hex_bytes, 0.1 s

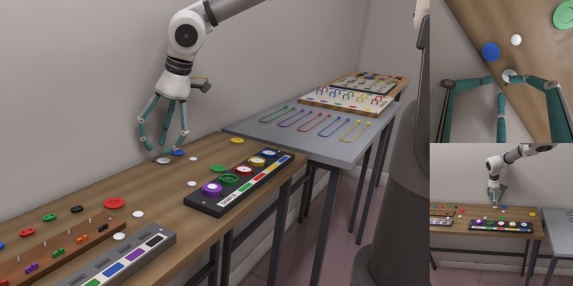R -119 335 839, -22 97 14, -8 13 -99, 34, tips 0 -24 200, 20 12 200, -20 12 199. Base. Camera 374, 2 35 93, 100 -6 0

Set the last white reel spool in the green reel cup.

80E808836800800800E9C800800800800800800800800800800800800
